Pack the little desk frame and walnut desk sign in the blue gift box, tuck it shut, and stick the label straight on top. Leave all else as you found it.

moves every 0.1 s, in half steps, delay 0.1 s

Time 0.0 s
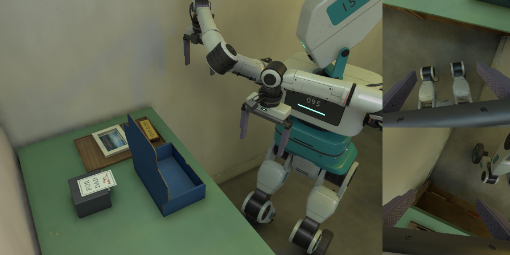C539 R513671566500600500577500436128e529622495 L562680452500600500423500564128e629616418

hold
R500496500 L500496500
R500486500e500486500 L500486500e500486500
R500472500e500472500 L500474500e500472500
R500462500e500462500 L500462500e500462500
R500454500e502458501 L500452500e502458501
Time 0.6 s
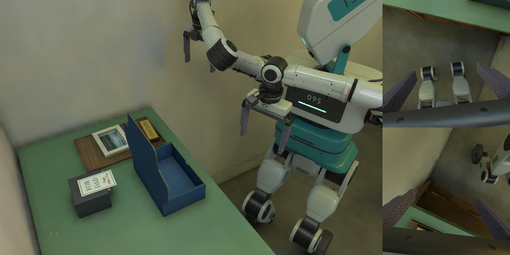C539 R513666566500600500577500436128e529617495 L562674452500600500423500564128e629611418

R500452500e502458501 L500452500e502458501
R500458500e500460500 L500460500e500462500
R500462500e500460500 L500462500e500462500
R500462500e500462500 L500462500e500460500
R500462500e500462500 L500460500e500460500
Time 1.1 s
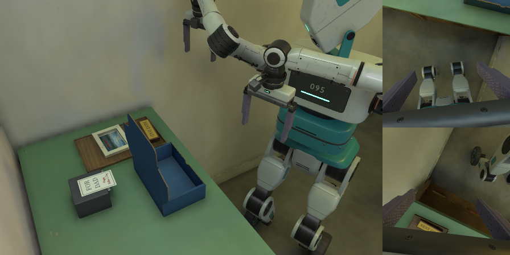C539 R513653566500600500577500436128e530605496 L562662452500600500423500564128e629599418

R500462500e500462500 L500460500e500462500
R500462500e500462500 L500462500e500462500
R500462500e500462500 L500464500e500462500
R500462500e500462500 L500464500e500462500
R500464500e500462500 L500464500e498462499
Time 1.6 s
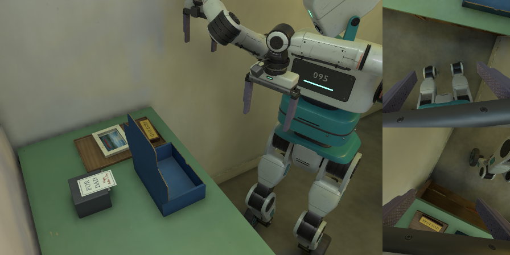C539 R513642566500600500577500436128e530595496 L562652452500600500423500564128e629589418

R500464500e498462499 L500462500e498462499
R500468500e498464499 L500466500e499462497
R500476500e499470497 L500476500e499468497
Le499484497
hold
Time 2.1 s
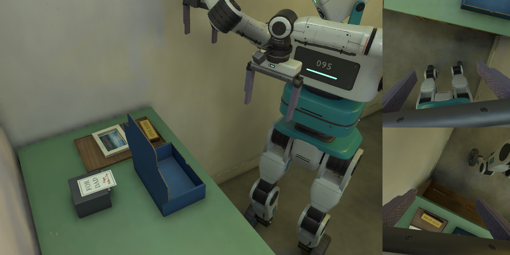C539 R513635566500600500577500436128e529586495 L562644452500600500423500564128e629580418

hold
hold
hold
hold
B508500507
B523500519
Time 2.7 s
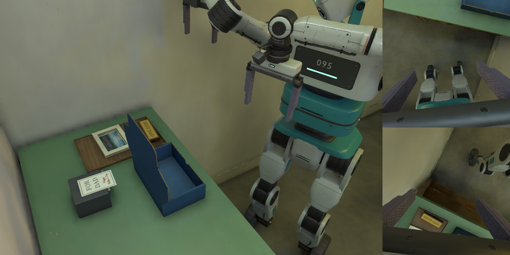C539 R513635565500600500578500437128e529586494 L562644451500600500422500563128e629580417

B538501530
R495500490 B547502536
L499502494 B546502536
B537501529
B522500517
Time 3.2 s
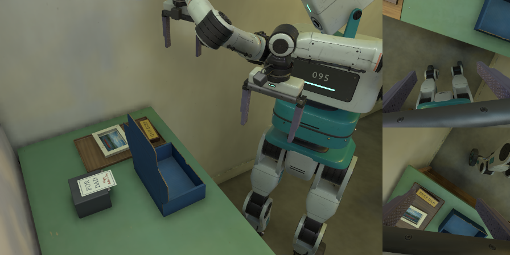C539 R493635530500600501585500447128e519587463 L556645423500600500415500553128e627580399

R502500508 B508500502
B504500485
B509500467
R498500499 L497500501 B516499452
R497502498 L494502498 B521499442
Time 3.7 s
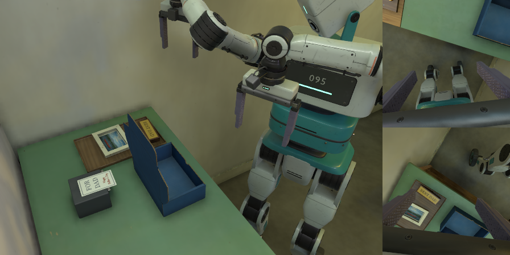C539 R494635536500600500580500440128e513586466 L548644424500600500420500560128e616580394

B523499437
R501500503 B523499437
B521499442
B517499453
B511499468
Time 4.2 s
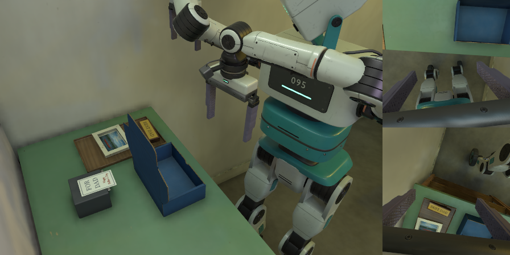C539 R499636554500600500565500424128e503586481 L527644433500600500435500576128e587580388

B505500485
R501498498 L504498498
hold
hold
hold
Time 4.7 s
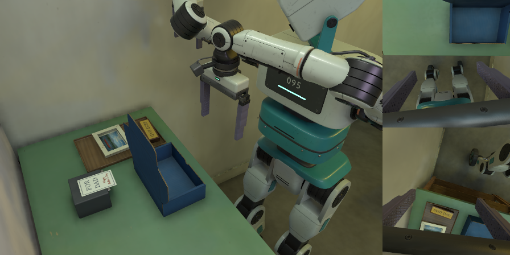C539 R501635555500600500563500422128e502586483 L525644434500600500437500578128e584580387

L499500502
hold
hold
hold
R522486502505500489497e511492490 L510500485
R546468503511502476500e521486483 L520500465
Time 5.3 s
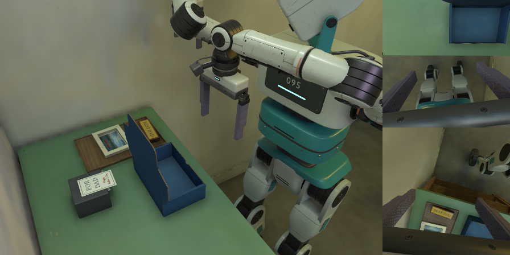C539 R502634556504600501563499422128e503586482 L526644433500600500437500578128e585580386

R568448501517504466500e514500478 L531500444
R582434498520506458500e504518476 L540500431
R582428491520508454486e498526477 L544500424
R580426483519508453483 L546500422
R574426474517510451500 L544500424
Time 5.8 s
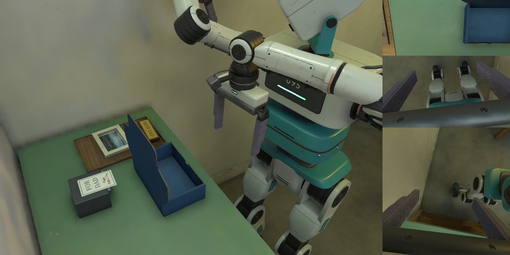C539 R523616554541590517556490418108e505589476 L537644414499600500437499578128e599582371

R566426464514514452494 L540500431
R554428454513516451500 L529500447
R545430446510516452495e496538481 L520500465e529502485
R533436438507518452500e498538482 L511500483
R523446431506522454494e494544484 L503498495
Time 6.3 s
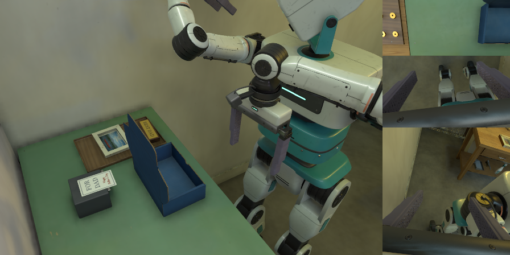C539 R538597541578560517536479409097e503600470 L544644402500600500437500578128e609584364

R509456427502524456500e488552490
R498466425498524458494e461590516
R490480427498526463500e428652563 Le497502501
R478490427497528465500e430668593
R470504426496534466495e455654607
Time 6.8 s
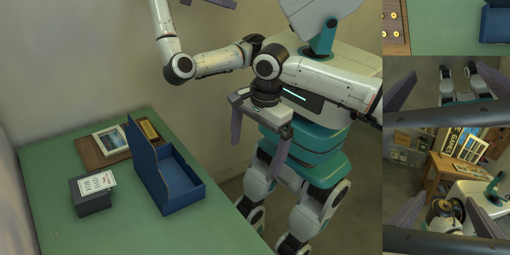C539 R536589520597526497504471404085e492630480 L544644401500600500437500578128e609584364

R463518421493538470500e478640612
R456534424495542475494e498630620
R449550431496546481500e515616624
R446566439496550488500e531602629 L500500500
R445578445500552496500e543586633
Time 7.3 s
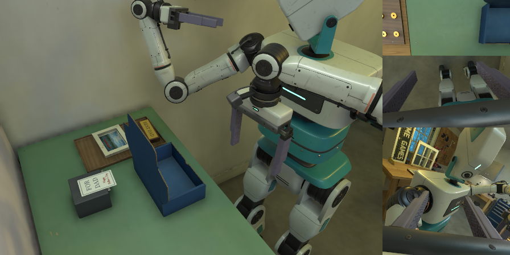C539 R524600500590503457460471413074e493665513 L544644401500600500437500578128e609584364

R447588456508550503500e552564634
R448598466514546511500e556544627
R449602476520542517497e554524619
R449604484527538520497e550506606
R450604489534534522497e543492592
